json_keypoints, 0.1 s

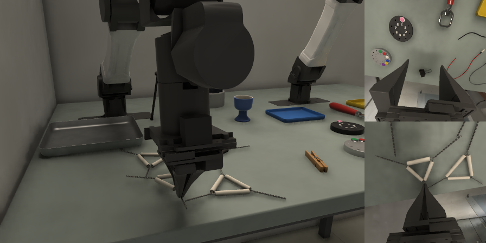R 516 -250 22, 11 1 -99, 2 100 1, 1. L 398 295 109, -6 0 -100, -1 100 1, 75. Camera 852 -346 223, -92 27 -29, 29 96 -1
{"right": {"points": [502.7, -250.4, 141.3, 516.0, -260.1, 22.0, 516.4, -239.0, 22.2]}, "left": {"points": [405.3, 294.7, 228.9, 397.4, 342.7, 109.4, 398.8, 247.7, 108.9]}}

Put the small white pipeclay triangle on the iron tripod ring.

{"right": {"points": [501.0, -251.9, 157.2, 514.1, -261.1, 37.9, 514.5, -241.1, 38.1]}, "left": {"points": [405.4, 294.6, 228.9, 397.4, 342.6, 109.4, 398.8, 247.6, 108.9]}}
